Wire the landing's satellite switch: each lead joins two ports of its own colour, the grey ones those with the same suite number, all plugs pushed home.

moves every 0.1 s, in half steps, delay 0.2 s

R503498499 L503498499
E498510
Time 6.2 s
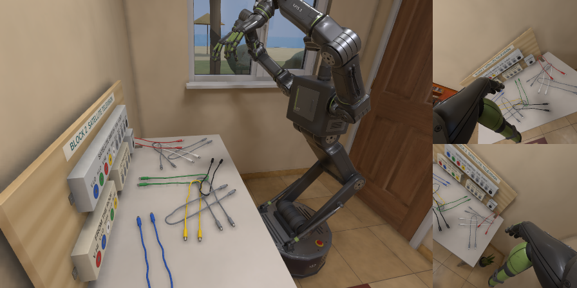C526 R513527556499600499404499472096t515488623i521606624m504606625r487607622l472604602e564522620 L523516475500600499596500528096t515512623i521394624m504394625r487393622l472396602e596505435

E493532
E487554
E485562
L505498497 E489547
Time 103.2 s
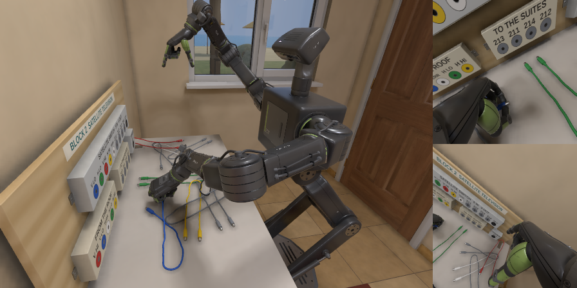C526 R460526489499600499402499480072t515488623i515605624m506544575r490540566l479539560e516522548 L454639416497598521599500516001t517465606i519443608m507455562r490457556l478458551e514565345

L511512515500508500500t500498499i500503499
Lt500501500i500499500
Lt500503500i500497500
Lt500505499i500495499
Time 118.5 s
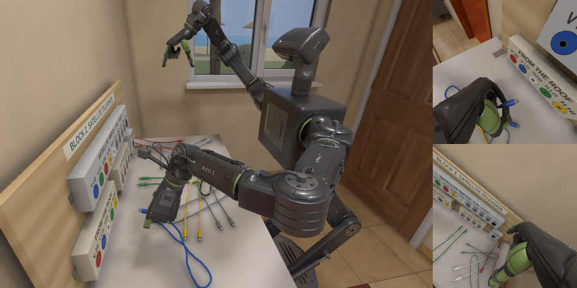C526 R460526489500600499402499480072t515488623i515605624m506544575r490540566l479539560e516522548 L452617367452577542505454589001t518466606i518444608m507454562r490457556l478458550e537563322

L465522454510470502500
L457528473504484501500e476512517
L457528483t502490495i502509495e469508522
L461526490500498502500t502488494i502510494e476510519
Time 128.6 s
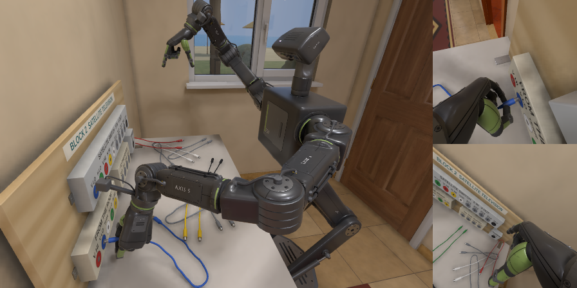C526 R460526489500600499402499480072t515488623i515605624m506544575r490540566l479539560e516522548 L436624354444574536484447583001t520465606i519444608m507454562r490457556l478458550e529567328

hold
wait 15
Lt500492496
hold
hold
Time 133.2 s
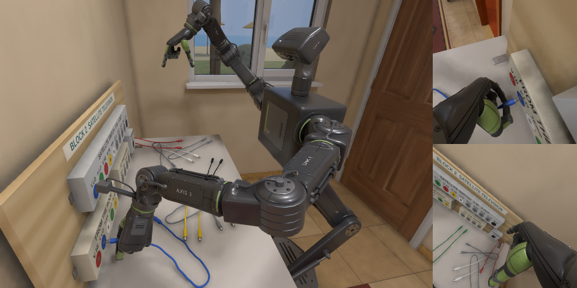C526 R460526489500600499402499480072t515488623i515605624m506544575r490540566l479539560e516522548 L437626354447575540491448585001t520466606i519444608m507454562r490457556l478458550e530568327

L502498500
hold
hold
hold
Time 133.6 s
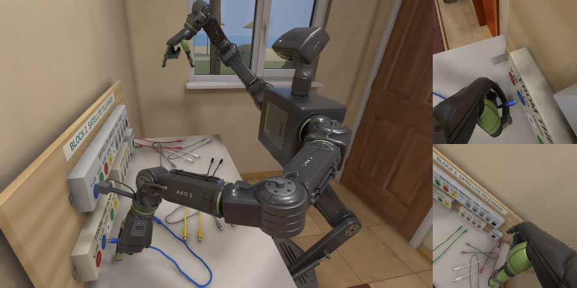C526 R460527489500600499402499480072t515488623i515605624m506544575r490540566l479539560e516522548 L437627354448575541492448585001t518466607i520444608m507454562r490457556l478458550e530568327

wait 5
Lt502491496
hold
hold
hold
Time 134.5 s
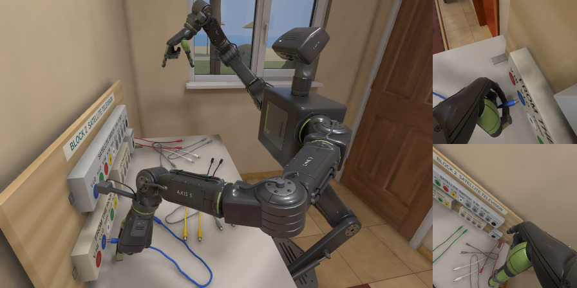C526 R460526489500600499402499480072t515488623i515605624m506544575r490540566l479539560e516522548 L437627354448575541492448585001t518466607i520444608m507454562r490457556l478458550e530568327

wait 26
Lt503491495
hold
hold
hold
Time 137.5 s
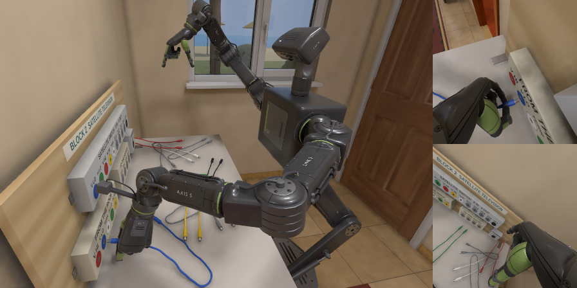C526 R460526489500600499402499480072t515488623i515605624m506544575r490540566l479539560e516522548 L437627354448575541492448585001t519466607i520444608m507454562r490457556l478458550e530568327

hold
hold
hold
hold
hold
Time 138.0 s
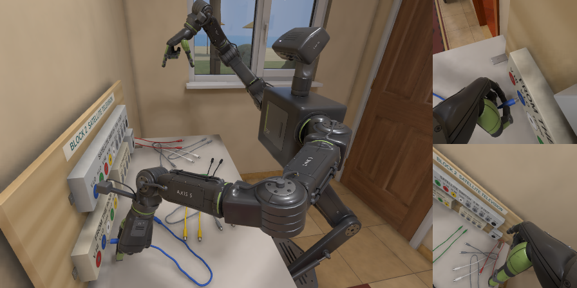C526 R460526489500600499402499480072t515488623i515605624m506544575r490540566l479539560e516522548 L437627354448575541492448585001t520466606i520444608m507454562r490457556l478458550e530568327

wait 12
L496496499
L490496498500498500500
L490496498
L492496498
L492494498
L492492498t501491496i501509494
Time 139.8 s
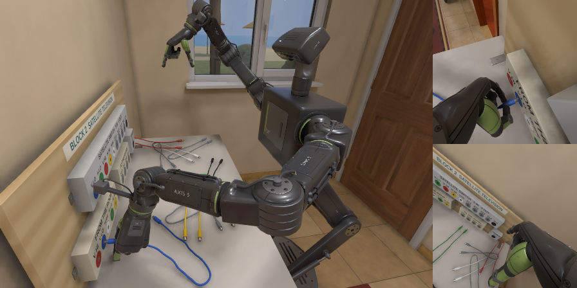C526 R460527489500600499402499480072t515488623i515605624m506544575r490540566l479539560e516522548 L435626354447575540491448585001t520466606i520444608m507454562r490457556l478458550e529568329

L494494499t501489495i501511493
Lt502487494i502513492
Lt503485492i503514491
Lt503484491i503516490
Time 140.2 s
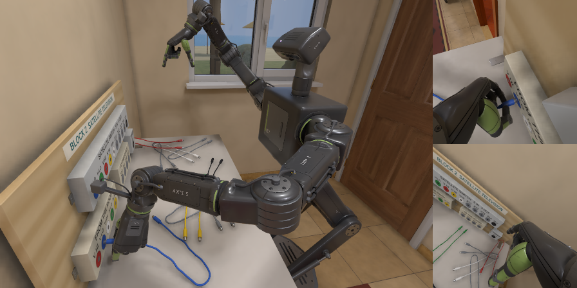C526 R461526489499600499402499480072t515488623i515605624m506544575r490540566l479539560e516522548 L434626354447575540491448585001t518465606i519444608m507454562r490457556l478458550e528568329

Lt503482490i504517489
hold
hold
hold
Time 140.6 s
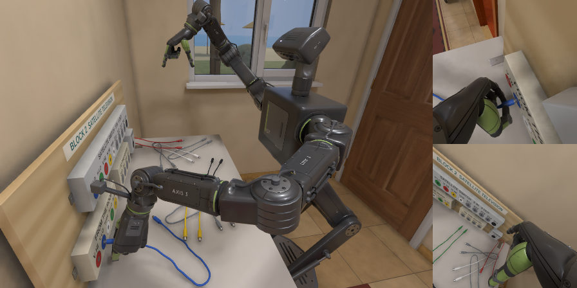C526 R461526489499600499402499480072t515488623i515605624m506544575r490540566l479539560e516522548 L434626354447575540491448585001t518465606i519444608m507454562r490457556l478458550e528568329

hold
L496494501500492502500t504479487i505520485m500501501l500500501
L493494503499486504500t505471479i507526477e490492508
L489494504499490504500t506470477i508527475
L485492503500494502500i508528475
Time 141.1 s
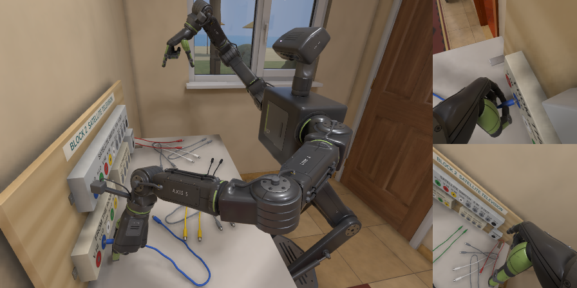C526 R461526489499600499402499480072t515488623i515605624m506544575r490540566l479539560e516522548 L434626354445575538488448585001t518465606i519444608m507455563r490457556l478458551e527567330

L484492499
L482490498
L480492498
L480492498t506472477m500499499l501500500
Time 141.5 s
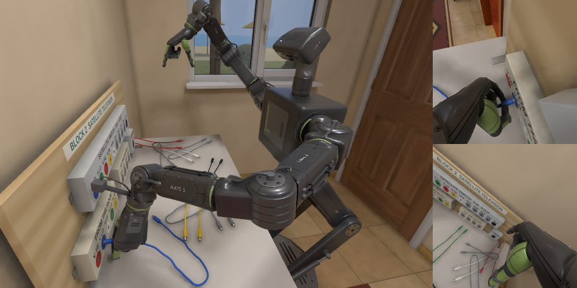C526 R461526489499600499402499480072t515488623i515605624m506544575r490540566l479539560e516522548 L432626354444575535484448584000t517463605i518442608m507455563r490457556l478458551e526567331

hold
hold
hold
hold
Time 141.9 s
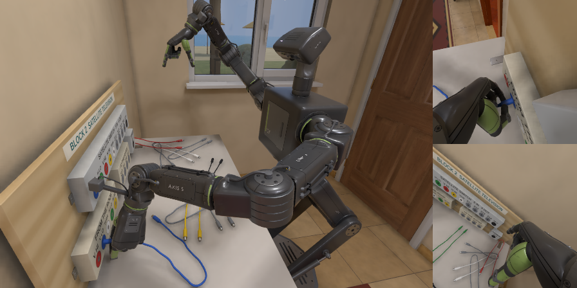C526 R461526489499600499402499480072t515488623i515605624m506544575r490540566l479539560e516522548 L431625354444575535484448584000t517462605i518441608m507454562r490457556l478458551e525567332

hold
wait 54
L494496499t503484489i504520488
L500498500500500500500t500498499i500503499
L502498500t500502500i500498500
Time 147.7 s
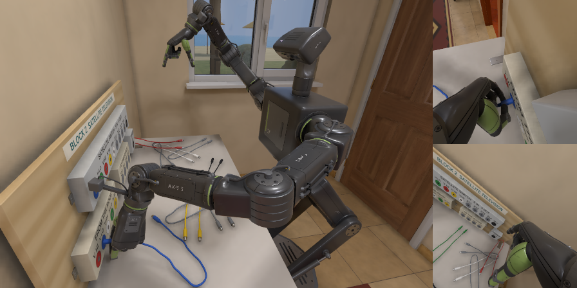C526 R461526489499600499402499480072t515488623i515605624m506544575r490540566l479539560e516522548 L431625354443575535484448584000t517462605i518441608m507454562r490457556l478458551e525567332

L502494502t500504500i500496500
L513478505t500507501i499494500m500501502r500501502l500501501
L531460508t500508502i499495500m500501506r500502504l500502503
L552452513t500505501i499497499r500503505l501502506
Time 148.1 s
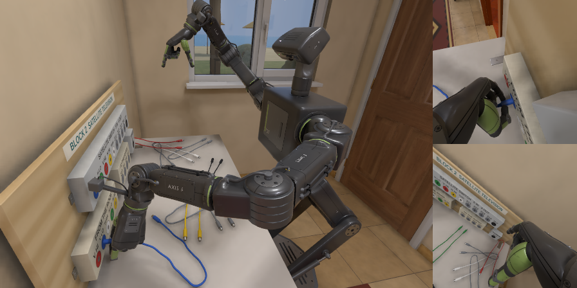C526 R460527489500600499402499480072t515488623i515605624m506544575r490540566l479539560e516522548 L432625354444575535484448584004t517465605i518437608m507454562r490457556l478458551e526566331

L570456517500504500500t501502500i500500499m499500506r500501506l500501504
Re498502500 L571466533496518499500i500501500m499500506e539478469
L561474549492532498500i500502500r500499503l500500502
L540486561490544500500m500501504r500500502
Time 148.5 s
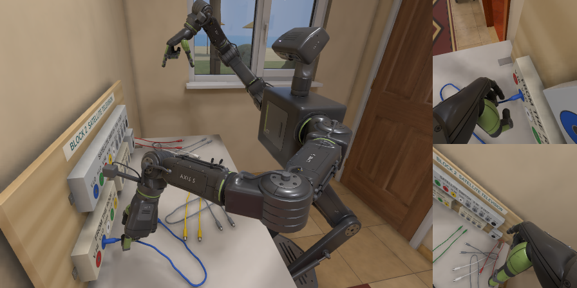C526 R461526489499600499402499480072t515488623i515605624m506544575r490540566l479539560e516522548 L444615358444575536487449585011t517471606i517434608m506456569r490459562l478460556e534562324

L521494568488552500500m500500502r500500502
L510496570487554501500m500500501l501500502
L509496567489556504500r500501501e488494510
L509498567489556504500r500501501e488492510
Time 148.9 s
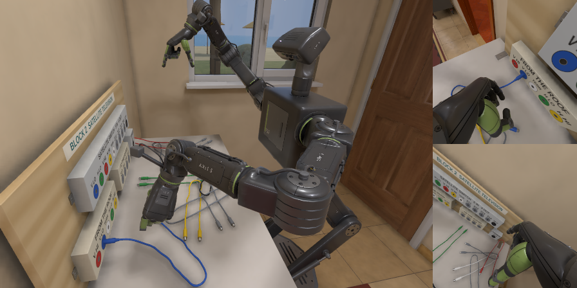C526 R460527489500600499402499480072t515488623i515605624m506544575r490540566l479539560e516522548 L452613372459578547517456588010t518471606i517435608m506456574r490459565l478460558e535561324

L509498567489554506500l500501501
L509498567490554508500
L509498567492554509500
L507498567492554509500
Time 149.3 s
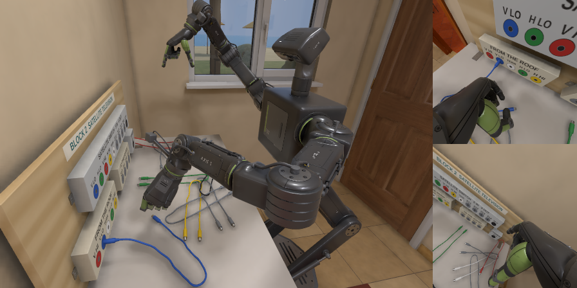C526 R460527489500600499402499480072t515488623i515605624m506544575r490540566l479539560e516522548 L454613387477582553554465577010t518471606i517435608m506456574r490460566l479461560e532560326

L507498565492554511500e483498515
L507498567494554511500e483498515
L509498567496554511500e480502518
L509500567498554512500e480508518
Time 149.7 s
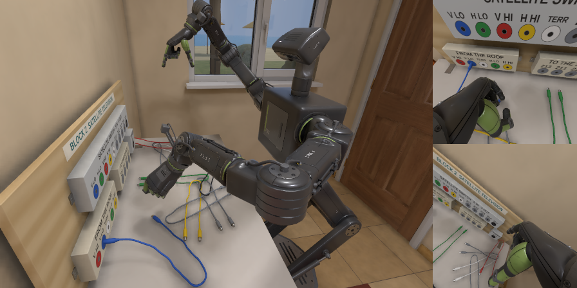C526 R460526489500600499402499480072t515488623i515605624m506544575r490540566l479539560e516522548 L456613402494584553583475550010t518471606i517435608m506456574r490460566l479461560e528560329

L507498567497554514500e479504520
L507498565499554514500
L509498565500554512500
L508494569501554513500
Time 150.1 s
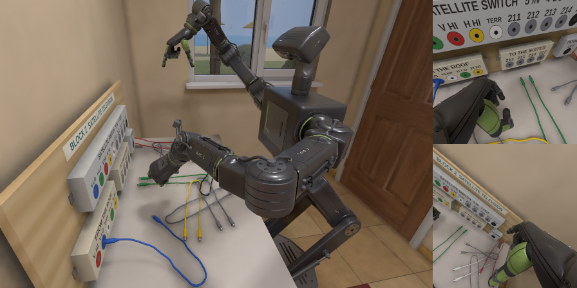C526 R460527489500600499402499480072t515488623i515605624m506544575r490540566l479539560e516522548 L458614417508586551598484512010t518471606i517435608m506456574r490460566l479461560e524561333

L507500567503554513500
L505498562503550513500
L507498557504546511500
L508498549504540509500
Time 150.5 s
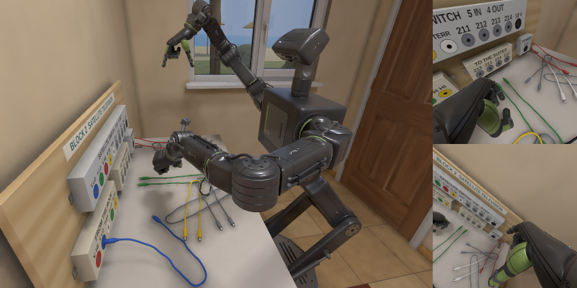C526 R460526489499600499402499480072t515488623i515605624m506544575r490540566l479539560e516522548 L460613432520586546596493471010t518471606i517435608m506456574r490460566l479461560e518565340

L506498538505532507500e482516529
L504498519503518505500
L503498505502506502500
hold
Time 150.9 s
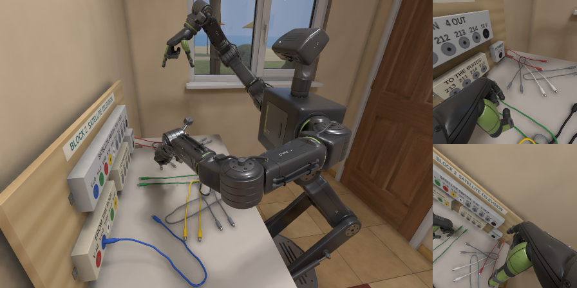C526 R460526489500600499402499480072t515488623i515605624m506544575r490540566l479539560e516522548 L461613442527587542584500446010t518471606i517435608m506456574r490460566l479461560e514569346

hold
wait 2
B500500499
B501497492
B503493479
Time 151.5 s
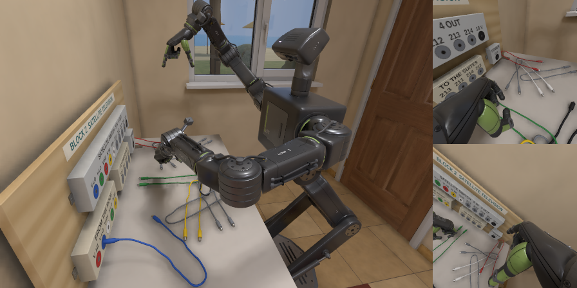C526 R460527489500600499402499480072t515488623i515605624m506544575r490540566l479539560e516522548 L461613442527586542584500445010t518471606i517435608m506456574r490460566l479461560e514569346

B504489464
B505486451
B506482442
L504498502 B507480435
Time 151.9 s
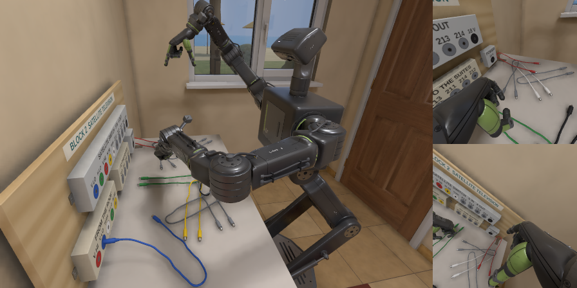C526 R462526501499600500401499488072t515488623i515605624m506544575r490540566l479539560e525522558 L459613454531586540579500439010t518471606i517435608m506456574r490460566l479461560e502569358

B508478430
B508478428
B507478429
B507480433
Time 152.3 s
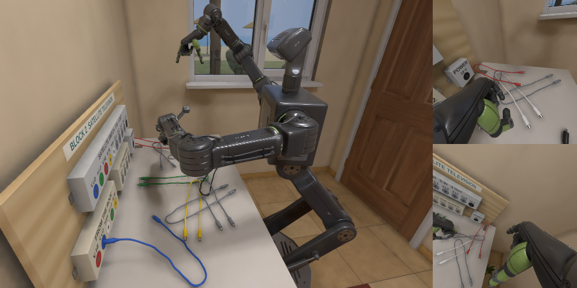C526 R474527537499600499401499511072t515488623i515605624m506544575r490540566l479539560e545522576 L460613492539586532563500422010t518471606i517435608m506456574r490460566l479461560e480569385

B506482440
B505485450
B504488462
B503492475
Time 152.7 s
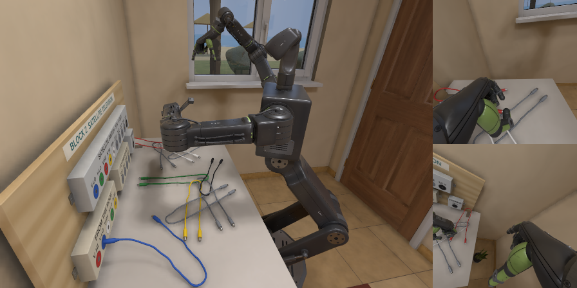C526 R488527561499600499404499528072t515488623i515605624m506544575r490540566l479539560e567522587 L466613519544587524549500413010t518471606i517435608m506456574r490460566l479461560e467569412

B502496488
hold
hold
hold
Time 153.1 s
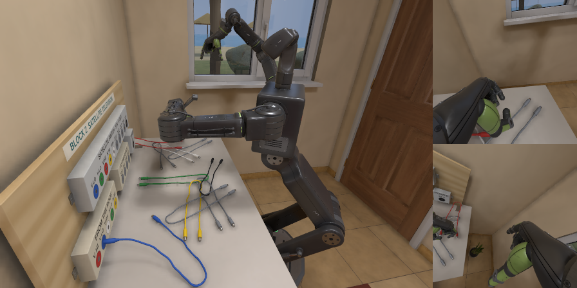C526 R494527569499600499406499534072t515488623i515605624m506544575r490540566l479539560e572522590 L470613529545587521543500410010t518471606i517435608m506456574r490460566l479461560e464569419

hold
hold
hold
hold
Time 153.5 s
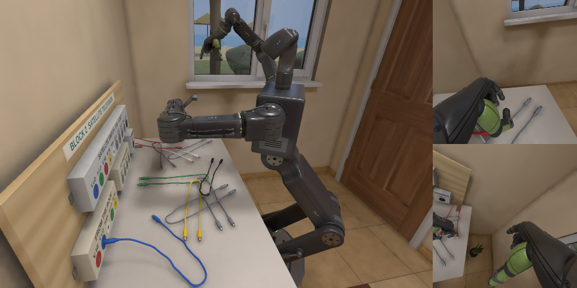C526 R493526568499600500406499534072t515488623i515605624m506544575r490540566l479539560e572522590 L469613528545586522543500410010t518471606i517435608m506456574r490460566l479461560e464569419

hold
hold
hold
hold
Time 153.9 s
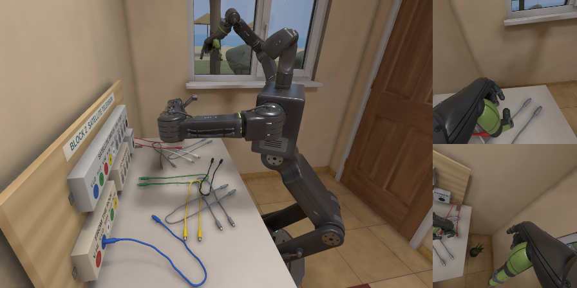C526 R493527569499600499406499534072t515488623i515605624m506544575r490540566l479539560e572522590 L469613529545587522543500410010t518471606i517435608m506456574r490460566l479461560e464569419

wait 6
L480506503
L457518509
L439530513
L431538516500498500500
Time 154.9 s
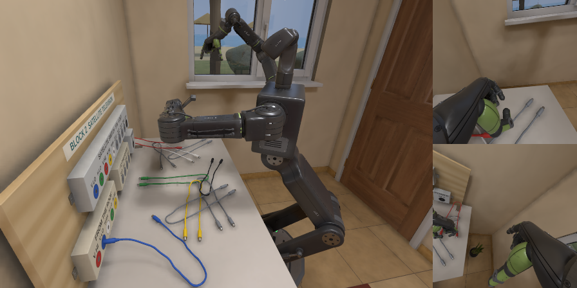C526 R494526569499600499406499534072t515488623i515605624m506544575r490540566l479539560e572522590 L465615530545587522543500410010t518471606i517435608m506456574r490460566l479461560e465571421

R501498497 L437548514
L450554509
L468552505
L480542503501498502500
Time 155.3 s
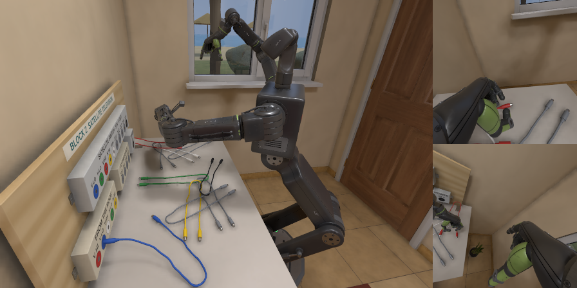C526 R493527569499600499406499534072t515488623i515605624m506544575r490540566l479539560e572522590 L451626533546586522543500410010t518471606i517435608m506456574r490460566l479461560e467580430

L492524501
hold
hold
hold
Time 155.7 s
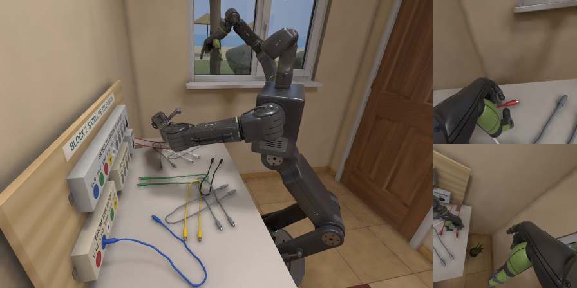C526 R493527569499600499406499534072t515488623i515605624m506544575r490540566l479539560e572522590 L448632534545587522544500410010t518471606i517435608m506456574r490460566l479461560e468584432

hold
hold
L499496496
hold
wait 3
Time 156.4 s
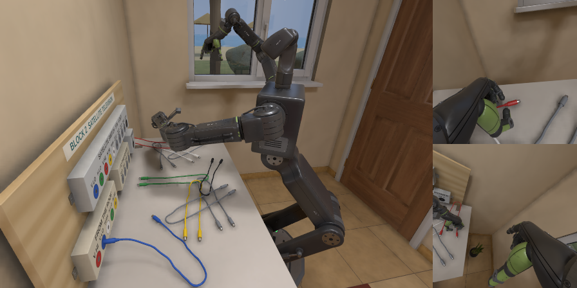C526 R493527569499600499406499534072t515488623i515605624m506544575r490540566l479539560e572522590 L448632534545587522544500410010t518471606i517435608m506456574r490460566l479461560e468583432

L506508506500504500500
L510520516500508500500e508506529
L511526517500510500500
L507524514500508500500
L505522507
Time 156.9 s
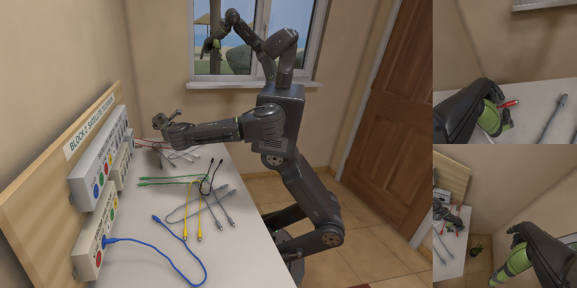C526 R493527569499600499406499534072t515488623i515605624m506544575r490540566l479539560e572522590 L449636537546587520540500408010t518471606i517435608m506456574r490460566l479461560e469585437

L503520501
L501518497
L501516497
L501508497
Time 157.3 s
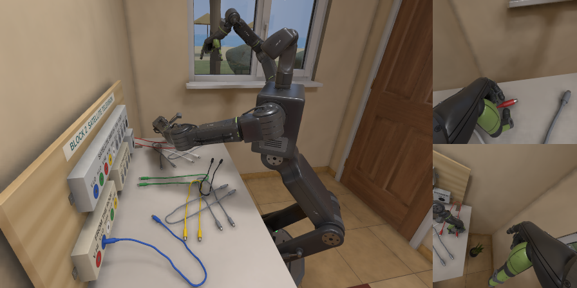C526 R493527569499600499406499534072t515488623i515605624m506544575r490540566l479539560e572522590 L450641538546587519538500408010t518471606i517435608m506456574r490460566l479461560e471588440

hold
hold
Lt500495500i501505500
hold
hold
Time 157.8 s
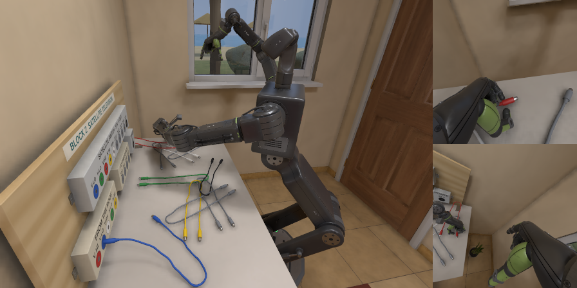C526 R493527569499600499406499534072t515488623i515605624m506544575r490540566l479539560e572522590 L450642538546587519538500408009t518470606i518436607m506456574r490460566l479461560e471589440

Li500505500
L501500497
Lt500498500i500499500
Lt500497498i501504498l500500499
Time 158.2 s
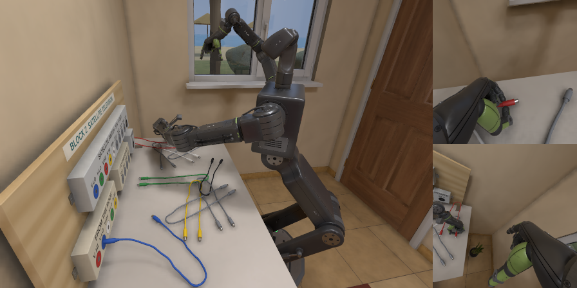C526 R493527569499600499406499534072t515488623i515605624m506544575r490540566l479539560e572522590 L450642538546587519538500408002t518466606i518441608m506456574r490460566l479461560e471589440

Lt501490495i502511495m500500497r500500497l501500498
Lt501484491i503517490l501500497
Lt502484491i503517490m500500497r500500497
Lt502483490m500500497r500500497l501500497
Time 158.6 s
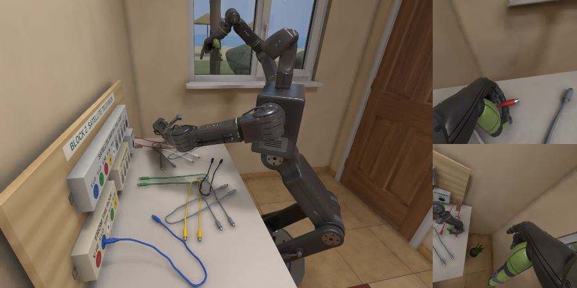C526 R493527569499600499406499534072t515488623i515605624m506544575r490540566l479539560e572522590 L450642538546587519538500408000t518465605i519443607m506456571r490460564l479461558e471589440

Lm500500497r500500497
Lm500500497r500500497l501499497
Lm500500497r500500497
Li503517490m500500497l500500498
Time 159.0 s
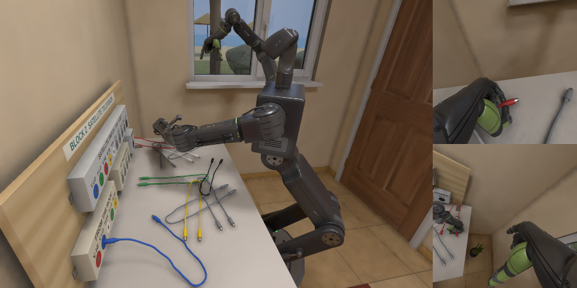C526 R493527569499600499406499534072t515488623i515605624m506544575r490540566l479539560e572522590 L450642538546587519538500408000t518464606i519443607m506456568r490460560l480461554e471589440

Lt501483490m500500497r500499498l500500498
hold
L502478495m500499498r499499498l500499499
L502452487500496500500
L502436463498482501500t501485492i503515492m500499498r499499499l500499499
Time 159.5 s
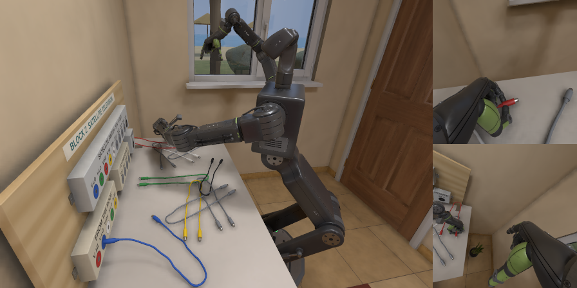C526 R493527569499600499406499534072t515488623i515605624m506544575r490540566l479539560e572522590 L450642538546587519538500408000t518464606i519443607m506456564r491460558l479460552e471588440

L504438433496468499500t501490495i502511495r500499499l500499499e471444400
L504440416497460497500t501492496i502509496e477432389
L506444411498458494500t501489494i502511494r500499499l500499499e489426393
L508450410497456492500t501487493i502513492r500498499e501436402
